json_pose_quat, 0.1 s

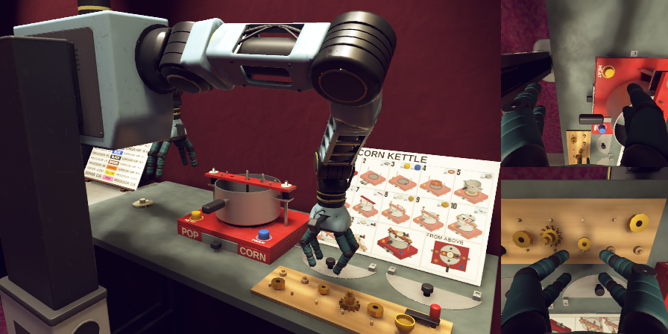R 287 -406 901, 0 0 -100, 0 100 0, 40, tips 19 -28 131, 19 28 131, -19 28 131, -19 -28 131. L 286 65 1052, 0 0 -100, 100 0 0, 112, tips 19 66 131, 19 -66 131, -19 -66 131, -19 66 131. Base. Camera -400 -687 1301, 79 56 -25, 57 -82 -1
{"right": {"position": [0.287, -0.406, 0.901], "rotation": [0.001, -0.001, -1.000, 0.001], "gripper": 0.040, "thumb": [0.019, -0.028, 0.131], "index": [0.019, 0.028, 0.131], "middle": [-0.019, 0.028, 0.131], "ring": [-0.019, -0.028, 0.131]}, "left": {"position": [0.286, 0.065, 1.052], "rotation": [0.000, 0.708, 0.706, 0.002], "gripper": 0.112, "thumb": [0.019, 0.066, 0.131], "index": [0.019, -0.066, 0.131], "middle": [-0.019, -0.066, 0.131], "ring": [-0.019, 0.066, 0.131]}, "base": [0.000, 0.000, 0.000]}

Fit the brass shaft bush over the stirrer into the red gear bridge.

{"right": {"position": [0.287, -0.406, 0.896], "rotation": [0.001, 0.000, -1.000, 0.001], "gripper": 0.039, "thumb": [0.019, -0.027, 0.131], "index": [0.019, 0.026, 0.131], "middle": [-0.019, 0.027, 0.131], "ring": [-0.019, -0.027, 0.131]}, "left": {"thumb": [0.019, 0.065, 0.132]}}
